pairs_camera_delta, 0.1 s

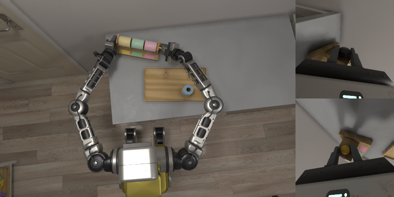R 91 -312 1100, -53 -46 71, -15 88 45, 35. L -206 -370 1114, 18 -81 56, 8 -56 -83, 33. Base. Camera 1905, -1 -16 -99

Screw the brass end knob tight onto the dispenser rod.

R: position x=+0 y=+1 z=+0 rotation rx=+12.5 ry=+2.5 rz=-0.5 | L: position x=-1 y=+0 z=-1 rotation rx=-10.5 ry=-2.5 rz=+0.0 grip=-33 | base forward=+0 left=+0 turn_left=+0.0
